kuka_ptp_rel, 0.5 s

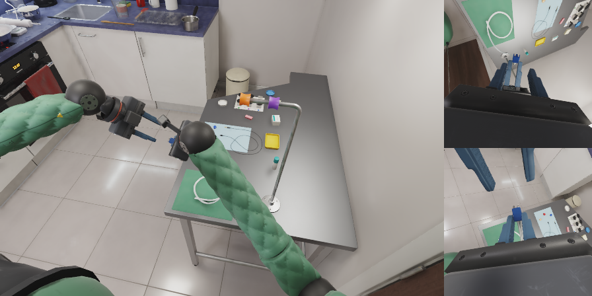R joints 24 -5 -53 110 12 -80 147, 605 329 1125, 45 58 -68, 87 -10 49, 17. L joints -10 71 3 129 -97 56 106, 586 385 1176, 39 -53 -75, 84 -13 53, 44. Torso joints 931. Camera 135 32 1688, 64 19 -74, 29 -96 0

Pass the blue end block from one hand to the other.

R: PTP_REL {A1 -0.19, A2 -0.15, A3 -0.43, A4 1.34, A5 -2.11, A6 -0.22, A7 0.87}
R: GRIP(0.4)
L: PTP_REL {A1 0.11, A2 -0.02, A3 -0.13, A4 -0.03, A5 -0.04, A6 0.02, A7 0.01}
